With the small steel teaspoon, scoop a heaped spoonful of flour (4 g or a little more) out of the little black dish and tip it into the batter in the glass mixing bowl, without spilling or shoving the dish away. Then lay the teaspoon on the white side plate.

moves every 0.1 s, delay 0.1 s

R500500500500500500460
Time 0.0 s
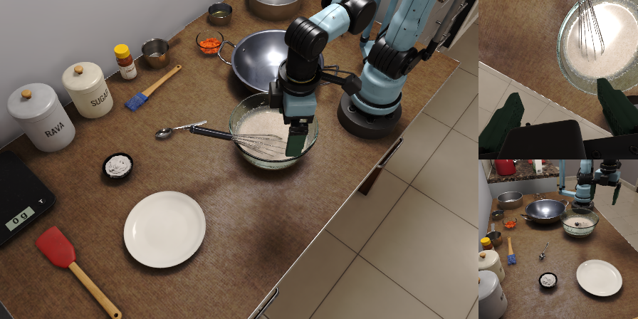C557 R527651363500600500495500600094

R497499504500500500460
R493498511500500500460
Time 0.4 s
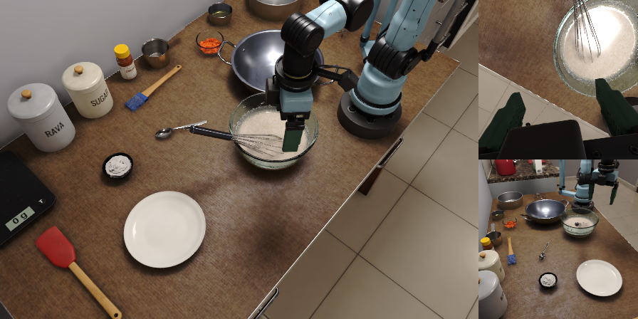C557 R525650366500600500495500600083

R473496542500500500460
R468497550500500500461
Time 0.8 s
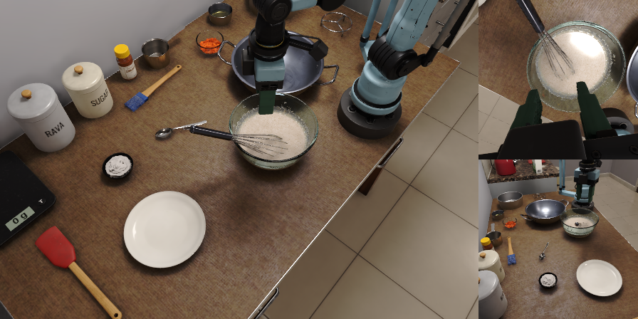C557 R514649384500600499495501600039

R465507556501500502500
R463511555501499504500
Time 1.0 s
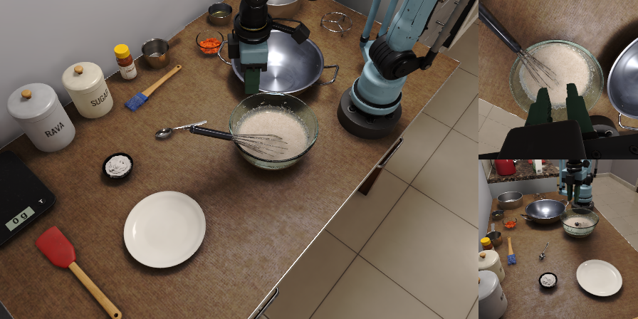C557 R507650396500600499495501600023

R459516549501497508500
R452520543500495513500
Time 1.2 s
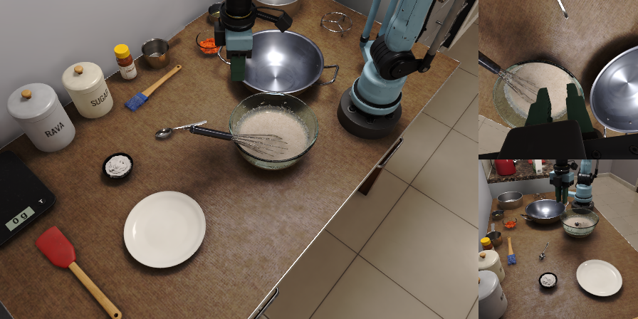C557 R499652406497600499494501600023

R446526533499492519500
R444531523497491523500
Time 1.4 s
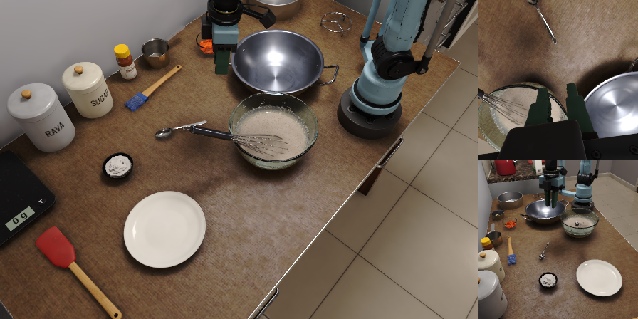C557 R492656413490600498491501600023

R446538510496489527500
R449544497494488530500
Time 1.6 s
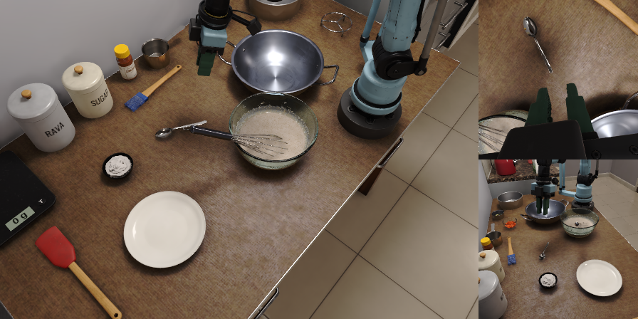C557 R478664419472596494483501598023

R459546484493488530500
R471546475493489528500
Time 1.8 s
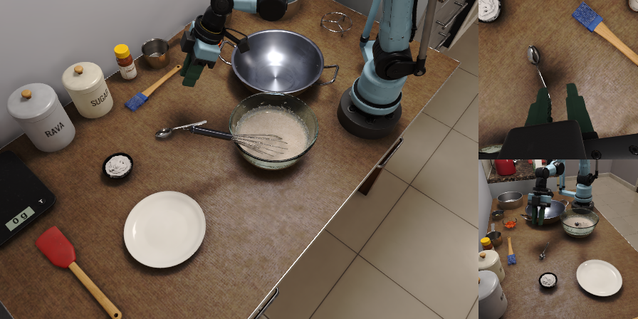C557 R470671418458590489476501597023

R483542472493491523500
R493536473494493517500
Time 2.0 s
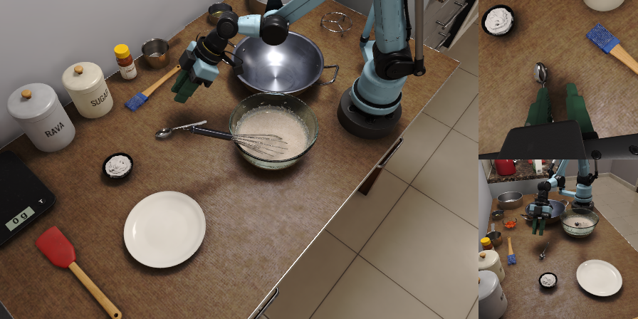C557 R463682412439576479467500594023

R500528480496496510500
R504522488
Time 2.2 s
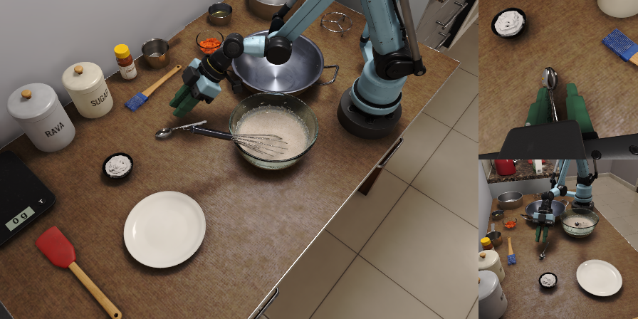C557 R462689407432569473463500593023

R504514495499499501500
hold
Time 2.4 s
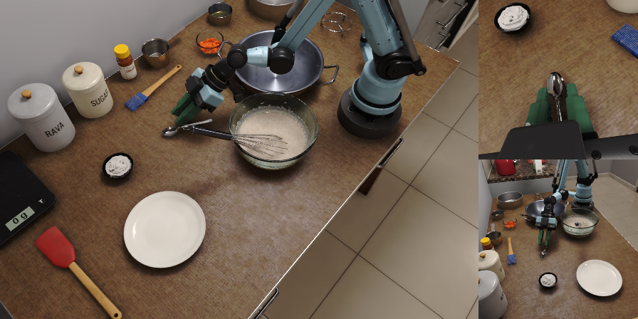C557 R463693405431567472462500593023

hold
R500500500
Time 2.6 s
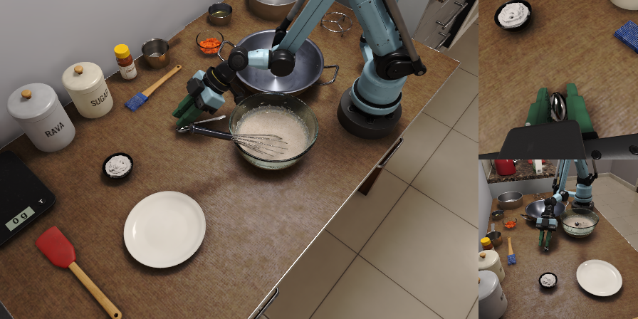C557 R463694405431567471462500592023

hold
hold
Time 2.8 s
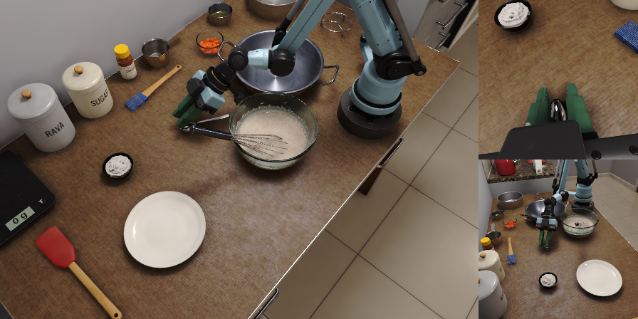C557 R463694405431567471462500592023

R500499500502500497500
R500498500504500492500
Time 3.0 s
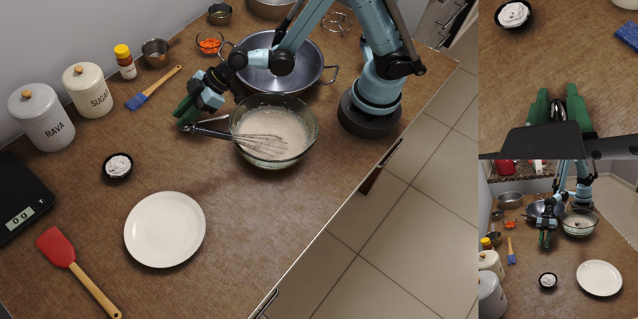C557 R463694405432567472462500592023

R504497501506499485500
R510497503509499479500
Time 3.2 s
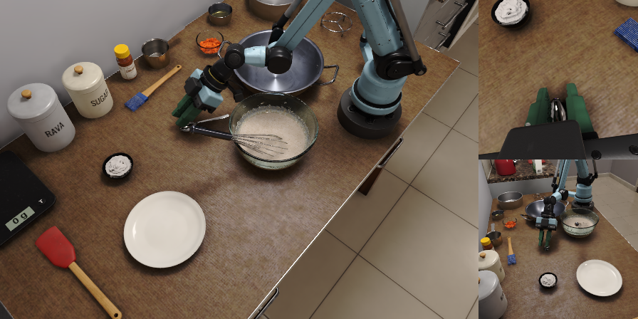C557 R463693405437573474462500592023

R517499505511499475500
R522501507512499472500
